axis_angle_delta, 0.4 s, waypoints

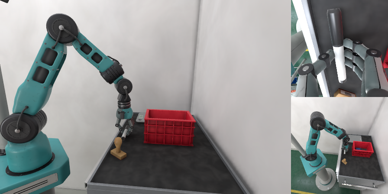R 389 -140 30, 6 2 -100, 70 -71 3, 12, tips 0 -14 122, 19 12 123, 0 13 123, -19 13 123. Camera 25 -715 350, 63 75 -21, 77 -64 2

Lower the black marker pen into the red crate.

position: 2.4 -1.6 9.0; rotation: -0.07 -0.62 -0.78 25.1; gripper: 0.0; thumb: 0.0 1.3 -0.6; index: 0.0 -0.7 -0.3; middle: 0.0 -0.7 -0.3; ring: 0.0 -0.7 -0.3
